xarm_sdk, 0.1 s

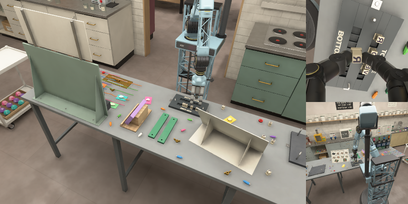R 541 228 108, 8 3 -100, 96 27 9, 12, tips 0 -19 176, 30 94 177, 0 16 178, -30 100 174. Base. Camera 1829 562 1192, -66 -36 -66, -47 88 -1
arm.set_servo_cartesian([541.2, 228.2, 108.1, 175.0, -0.4, 105.6])
arm.set_gripper_position(67)
arm.move_thumb(0.0, -19.3, 175.6)
arm.move_index(30.3, 94.4, 176.6)
arm.move_middle(0.0, 16.0, 177.8)
arm.move_ring(-30.3, 100.2, 174.4)
base.move(0.0, 0.0, 0.0)

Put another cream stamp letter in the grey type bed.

arm.set_servo_cartesian([540.6, 165.0, 105.0, 175.2, 0.3, 94.1])
arm.set_gripper_position(0)
arm.move_thumb(0.0, -11.7, 172.8)
arm.move_index(30.3, 94.3, 176.6)
arm.move_middle(0.0, 4.2, 173.0)
arm.move_ring(-30.3, 99.8, 174.6)
